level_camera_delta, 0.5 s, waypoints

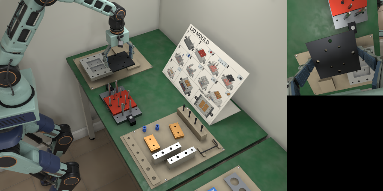R -113 942 1117, 0 100 1, -87 0 -49, 124. Base. Camera 1059, 1 73 68, 100 -1 0

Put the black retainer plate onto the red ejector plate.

R510512311499500500486
